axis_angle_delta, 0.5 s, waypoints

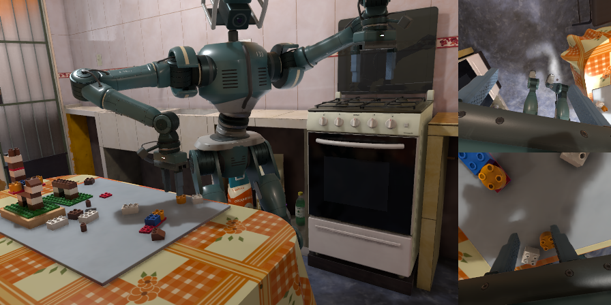R 274 -332 68, 1 0 -100, -91 -42 -1, 49. L 515 213 374, 0 0 -100, 0 -100 0, 110. Base. Camera 1267 -522 411, -91 35 -23, 37 93 -6

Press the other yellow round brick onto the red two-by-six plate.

right position: -3.2 2.8 -1.2; rotation: 0.11 0.11 -0.99 4.6
left position: 0.0 0.0 0.0
